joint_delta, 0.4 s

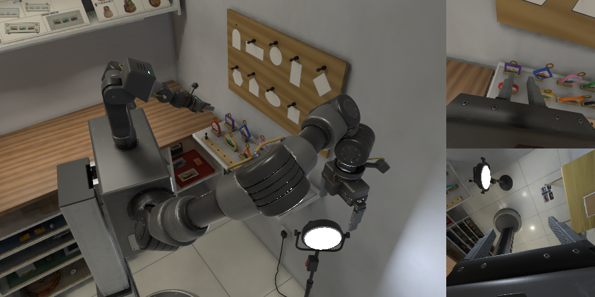R joints -32 147 42 90 -84 45 129, 502 -381 519, 0 0 -100, 0 -100 0, 110. L joints 28 90 -61 99 0 -18 97, 524 658 209, 82 17 -54, 20 -98 0, 28. Torso joints 885. Base. Camera 29 -828 1209, 27 72 -63, 93 -37 -3

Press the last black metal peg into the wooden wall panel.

R500500500499500500500500 L527478533482255527551500 B500500500
